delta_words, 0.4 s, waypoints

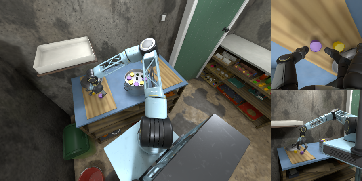R -356 849 607, -8 99 12, -91 -12 41, 52, tips 0 -39 176, 30 125 157, 0 37 178, -30 124 157. Camera 926, 0 80 61, 100 0 0

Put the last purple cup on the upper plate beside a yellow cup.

R left 1 down 29 close 6t500503499i500497503m500496499r500498502
